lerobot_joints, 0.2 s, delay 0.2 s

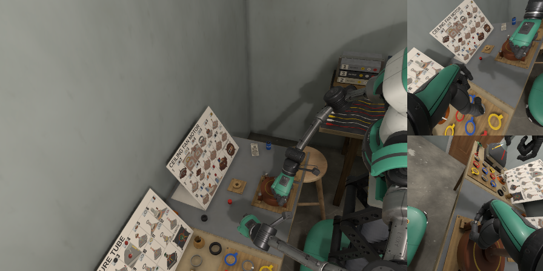R joints 49 27 -86 96 53 -42 -5, 351 73 59, -1 0 -100, 26 97 0, 1, tips 18 36 106, 18 59 108, 7 43 70, -10 41 62, -21 39 56. L joints 73 88 -95 109 107 -36 -26, 401 319 188, -11 -14 -98, -82 58 1, 31, tips 16 -15 107, 16 -78 108, 6 -44 75, -10 -40 66, -22 -39 59. Torso joints 359. Base. Camera 238 836 1235, 37 -62 -70, -91 -39 -13
{"right_j1.pos": 48.9, "right_j2.pos": 27.0, "right_j3.pos": -86.4, "right_j4.pos": 96.3, "right_j5.pos": 53.4, "right_j6.pos": -42.2, "right_j7.pos": -4.6, "right_grip.pos": 1, "right_thumb_x.pos": 17.6, "right_thumb_y.pos": 35.5, "right_thumb_z.pos": 105.8, "right_index_x.pos": 18.1, "right_index_y.pos": 59.5, "right_index_z.pos": 107.7, "right_middle_x.pos": 6.5, "right_middle_y.pos": 43.3, "right_middle_z.pos": 70.2, "right_ring_x.pos": -9.8, "right_ring_y.pos": 40.6, "right_ring_z.pos": 62.4, "right_little_x.pos": -20.7, "right_little_y.pos": 39.4, "right_little_z.pos": 55.9, "left_j1.pos": 73.1, "left_j2.pos": 87.9, "left_j3.pos": -95.1, "left_j4.pos": 109.5, "left_j5.pos": 107.4, "left_j6.pos": -36.1, "left_j7.pos": -25.5, "left_grip.pos": 32, "left_thumb_x.pos": 15.7, "left_thumb_y.pos": -15.1, "left_thumb_z.pos": 107.2, "left_index_x.pos": 15.8, "left_index_y.pos": -78.5, "left_index_z.pos": 107.6, "left_middle_x.pos": 6.5, "left_middle_y.pos": -43.6, "left_middle_z.pos": 74.6, "left_ring_x.pos": -9.9, "left_ring_y.pos": -40.1, "left_ring_z.pos": 66.2, "left_little_x.pos": -21.5, "left_little_y.pos": -38.9, "left_little_z.pos": 59.4, "t1.pos": 359.0, "forward.pos": 0.0, "left.pos": 0.0, "turn_left.pos": 0.0}

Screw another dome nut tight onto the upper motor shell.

{"right_j1.pos": 29.4, "right_j2.pos": 21.2, "right_j3.pos": -74.5, "right_j4.pos": 103.7, "right_j5.pos": 4.9, "right_j6.pos": -66.5, "right_j7.pos": 52.0, "right_grip.pos": 0, "right_thumb_x.pos": 18.4, "right_thumb_y.pos": 46.6, "right_thumb_z.pos": 99.6, "right_index_x.pos": 20.1, "right_index_y.pos": 47.8, "right_index_z.pos": 101.0, "right_middle_x.pos": 6.6, "right_middle_y.pos": 43.3, "right_middle_z.pos": 66.1, "right_ring_x.pos": -9.8, "right_ring_y.pos": 40.6, "right_ring_z.pos": 58.5, "right_little_x.pos": -20.8, "right_little_y.pos": 39.7, "right_little_z.pos": 53.0, "left_j1.pos": 73.1, "left_j2.pos": 88.0, "left_j3.pos": -95.1, "left_j4.pos": 109.5, "left_j5.pos": 107.5, "left_j6.pos": -36.1, "left_j7.pos": -25.6, "left_grip.pos": 33, "left_thumb_x.pos": 15.8, "left_thumb_y.pos": -15.2, "left_thumb_z.pos": 108.0, "left_index_x.pos": 15.7, "left_index_y.pos": -78.3, "left_index_z.pos": 108.4, "left_middle_x.pos": 5.7, "left_middle_y.pos": -44.1, "left_middle_z.pos": 74.6, "left_ring_x.pos": -10.0, "left_ring_y.pos": -40.2, "left_ring_z.pos": 65.7, "left_little_x.pos": -21.3, "left_little_y.pos": -38.9, "left_little_z.pos": 59.4, "t1.pos": 358.9, "forward.pos": -0.1, "left.pos": 0.0, "turn_left.pos": 0.0}
